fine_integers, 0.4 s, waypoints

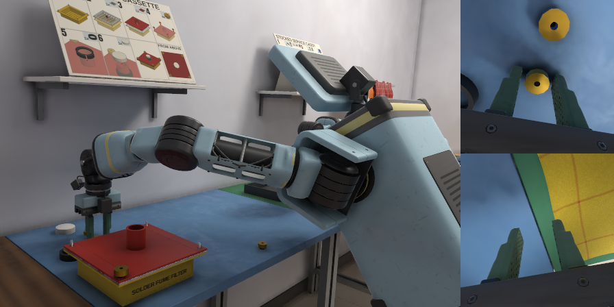R 397 -199 91, 0 -1 -100, -9 -100 1, 35. L 630 495 17, 0 0 -100, -1 -100 0, 36. Base. Camera -293 997 410, 66 -74 -15, -74 -67 4
39720,-19924,9060,31301,-1347,-60,3545,62998,49466,1693,-31381,115,-23,3611,0,0,0

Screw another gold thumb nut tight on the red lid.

39741,-19925,9041,31396,-1382,128,3545,63096,49486,1611,-31419,248,37,3011,-16,1,-1
